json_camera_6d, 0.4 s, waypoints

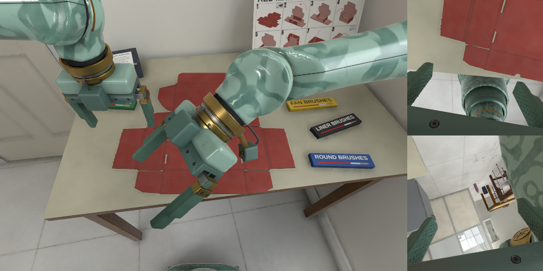R -77 69 290, -72 67 17, 42 62 -66, 110. L -168 -31 407, 1 57 82, 100 0 0, 110. Base. Head 0 55. Camera 545, 0 -57 -82
{"right": {"position": [-0.077, 0.069, 0.290], "rotation": [0.549, 0.405, 0.731, 0.421, 0.621, -0.661], "gripper": 0.110}, "left": {"position": [-0.168, -0.031, 0.407], "rotation": [0.000, -0.819, 0.574, 1.000, -0.003, -0.005], "gripper": 0.110}, "base": [0.000, 0.000, 0.000], "head": [0.000, 0.959]}

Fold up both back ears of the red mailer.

{"right": {"position": [-0.107, 0.003, 0.300], "rotation": [0.223, 0.974, -0.046, -0.066, -0.032, -0.997], "gripper": 0.110}, "left": {"position": [-0.168, -0.031, 0.407], "rotation": [0.000, -0.819, 0.574, 1.000, -0.005, -0.007], "gripper": 0.110}, "base": [0.000, 0.000, 0.000], "head": [0.003, 0.960]}
